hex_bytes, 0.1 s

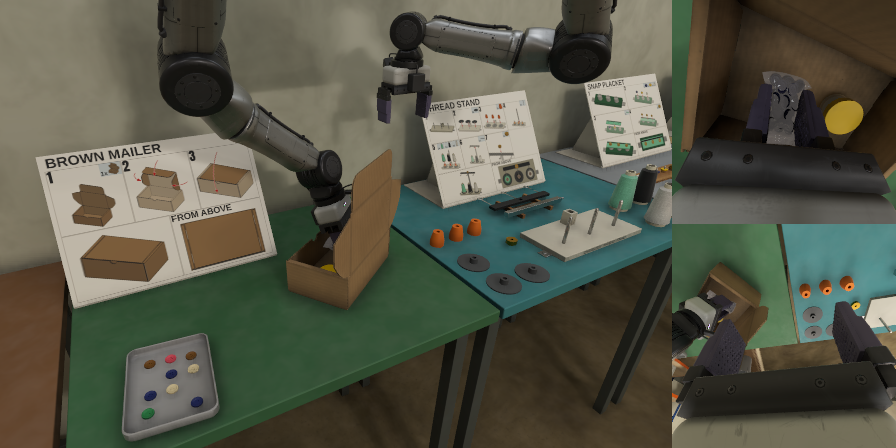R 154 242 974, 0 100 0, 89 0 46, 94. L 21 480 804, 33 94 -10, -28 0 -96, 26. Base. Camera 541, 0 48 88, 100 0 0

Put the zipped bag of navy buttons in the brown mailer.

8008008008008008000007FC80C883800800800B8C800800800
